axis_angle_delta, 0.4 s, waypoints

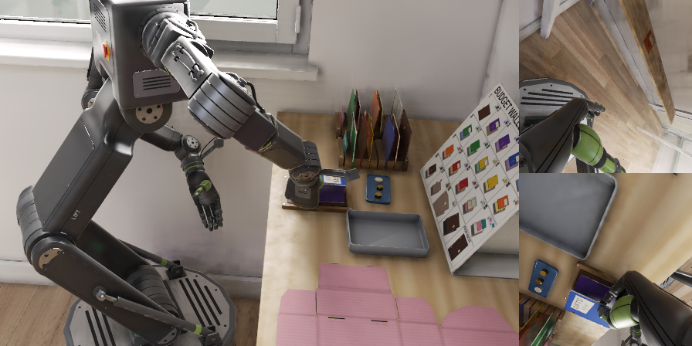R 334 -333 841, 61 76 -23, -19 -15 -97, 0, tips 16 40 124, 16 53 126, 7 45 63, -10 43 56, -22 41 51. L 175 -23 607, -40 -91 -8, -52 16 84, 96, tips 15 12 123, 21 -106 124, 4 -106 125, -13 -107 122, -28 -104 102. Base. Camera -338 -1427 1616, 37 78 -51, 91 -41 3

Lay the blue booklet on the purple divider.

right position: 0.0 -0.1 -1.5; rotation: -1.00 -0.04 0.02 0.6; thumb: 0.2 1.2 -0.5; index: 0.2 -1.2 -0.5; middle: 0.0 0.0 0.0; ring: 0.0 0.0 -0.1; little: 0.1 -0.1 0.1
left rotation: 0.02 1.00 -0.04 0.1
base: 0.0 0.0 0.0
